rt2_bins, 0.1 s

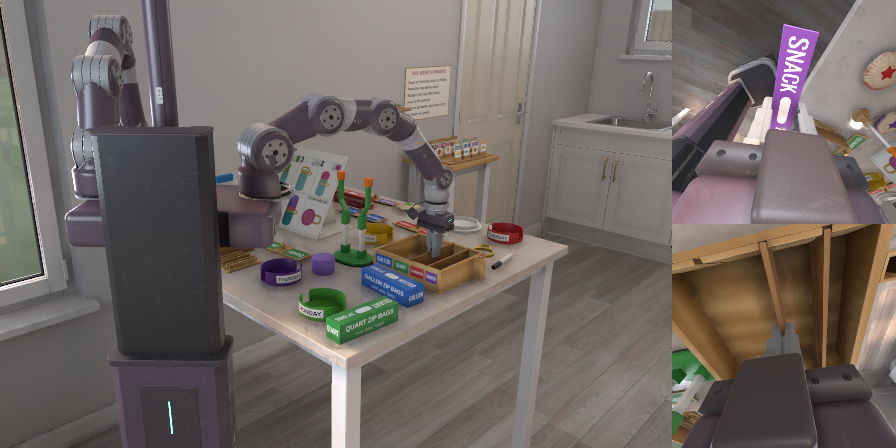R 319 -634 947, 0 0 -100, -72 -69 0, 5. L 355 209 1071, -1 1 -100, 86 -51 -1, 33. Base. Camera -1260 -354 1555, 95 0 -32, 0 -100 0

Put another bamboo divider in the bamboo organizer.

0 129 128 127 128 128 128 255 128 128 128 128 128 128 173 128 128 128
